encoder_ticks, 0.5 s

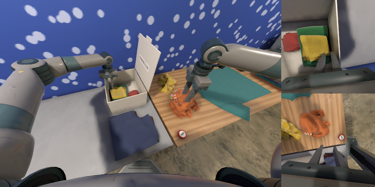R joints 92 55 -82 128 96 -96 -17, 474 -260 278, 0 0 -100, -100 0 0, 44. L joints 86 32 -100 77 86 -84 68, 698 257 124, -4 12 -99, -36 92 13, 22. Torso joints 750. Base. Head 0 49. Camera 135 0 692, 66 0 -75, 0 -100 0
3092,2672,1110,3504,3142,953,1858,44,3032,2412,909,2928,3028,1093,2818,22,750,0,0,2048,2049,2602

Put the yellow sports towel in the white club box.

3092,2672,1110,3504,3142,953,1858,44,3031,2410,899,2922,3033,1103,2839,22,749,0,0,2048,2049,2601
